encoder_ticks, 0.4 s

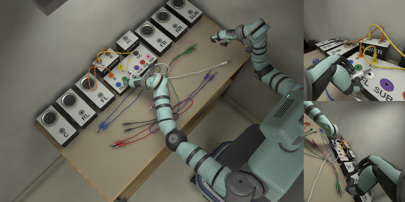R joints 54 26 18 115 96 -136 45, 562 -238 231, 22 13 -97, 84 49 26, 12, tips 14 22 90, 14 57 92, 6 36 62. L joints 84 21 -58 44 41 -77 148, 787 114 59, 54 -28 -79, -46 -89 0, 12, tips 14 -22 90, 14 -57 91, 5 -37 62. Torso joints 160. Base. Camera 296 486 1421, 23 -24 -94, -73 -68 0
2661,2345,2248,3362,3138,500,2562,12,14,22,90,14,57,92,6,36,62,3000,2283,1390,2553,2511,1174,3734,12,14,-22,90,14,-57,91,5,-37,62,160,0,0,2048

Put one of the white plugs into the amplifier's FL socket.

2661,2345,2248,3360,3137,500,2560,12,14,22,90,15,58,92,6,37,62,2997,2261,1379,2503,2488,1228,3722,13,14,-22,90,14,-58,91,5,-36,62,160,0,0,2048
